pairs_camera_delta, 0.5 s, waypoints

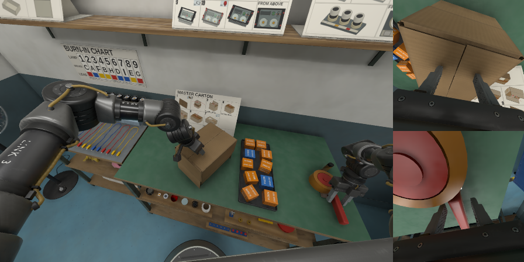R 666 332 683, -10 90 43, 97 19 -17, 50. L 1 82 681, 29 39 87, -73 -50 47, 64. Base. Head -5 47. Camera 759, 0 -69 -73

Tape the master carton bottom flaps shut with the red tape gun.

R: position x=-2 y=+14 z=+7 rotation rx=+0.1 ry=+0.1 rz=-0.2 grip=-50 | L: position x=-1 y=+3 z=+3 rotation rx=-0.5 ry=+0.2 rz=+0.1 grip=-1 | base forward=+0 left=+0 turn_left=+0.0 | head pan=-0.1 tilt=+0.0
